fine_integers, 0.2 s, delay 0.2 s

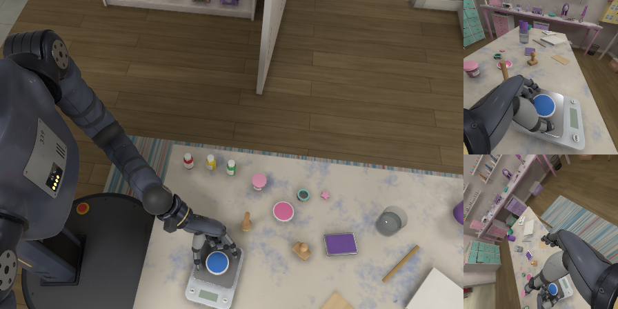R 436 -340 373, 53 79 -30, 66 -62 -43, 96, tips 15 -12 123, 21 106 124, 4 106 125, -13 107 122, -28 104 102. L 444 -119 39, 18 -67 -72, -97 -26 0, 52, tips 15 -1 125, 15 -92 126, 6 -44 70, -10 -41 62, -22 -40 56. Camera 473 -380 1038, 1 50 -87, 100 -2 0
43635,-34041,37336,-19881,-5146,-11257,9600,1494,-1201,12307,2112,10563,12425,394,10631,12533,-1255,10666,12163,-2816,10435,10224,44363,-11876,3898,20316,-15542,8094,5186,1547,-122,12459,1518,-9208,12555,604,-4409,6986,-1021,-4078,6232,-2167,-3955,5639

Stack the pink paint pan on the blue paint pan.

43609,-34049,37341,-19888,-5148,-11260,9600,1492,-1200,12307,2112,10562,12425,393,10631,12533,-1256,10666,12164,-2816,10434,10224,44600,-11692,6577,20242,-15619,8052,5384,1551,-67,12454,1518,-9345,12559,604,-4309,7386,-1018,-4103,6583,-2193,-4030,5757
